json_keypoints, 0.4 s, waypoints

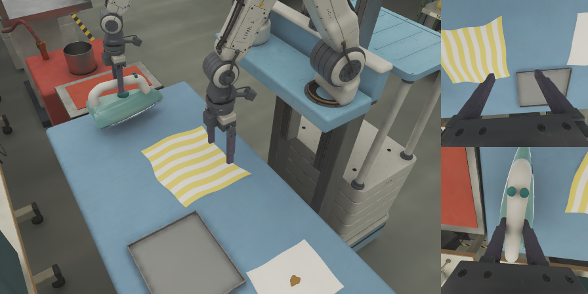R 693 -373 1003, 7 -7 -99, 1 100 -7, 29. L 595 131 1063, 0 0 -100, 0 100 0, 80. Camera 970 710 1745, -39 -60 -70, -84 54 0
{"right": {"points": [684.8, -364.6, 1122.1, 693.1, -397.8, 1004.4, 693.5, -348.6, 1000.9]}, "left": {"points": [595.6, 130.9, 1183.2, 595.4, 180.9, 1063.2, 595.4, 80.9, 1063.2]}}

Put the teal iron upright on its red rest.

{"right": {"points": [684.5, -520.9, 1128.5, 692.8, -539.5, 1009.8, 693.0, -519.6, 1008.4]}, "left": {"points": [595.0, 131.1, 1183.4, 594.9, 181.1, 1063.4, 594.9, 81.1, 1063.4]}}
